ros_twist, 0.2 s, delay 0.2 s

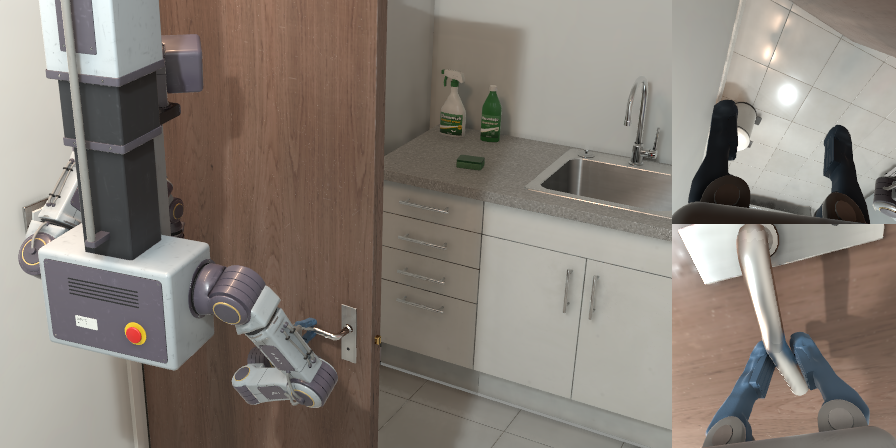R 428 -206 1021, 98 -20 0, -1 -3 -100, 11. L 401 152 1102, 0 0 -100, 0 -100 0, 72. Base. Camera -1453 -1049 2184, 85 35 -40, 38 -92 0

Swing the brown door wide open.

right_twist: {linear: {x: 0.000, y: 0.000, z: 0.000}, angular: {x: 0.00, y: 0.00, z: 0.00}}
right_gripper: {position: 0.002}
left_twist: {linear: {x: 0.001, y: -0.002, z: 0.000}, angular: {x: 0.00, y: 0.00, z: 0.00}}
left_gripper: {position: 0.072}
cmd_vel: {linear: {x: -0.019, y: 0.026}, angular: {z: -0.04}}
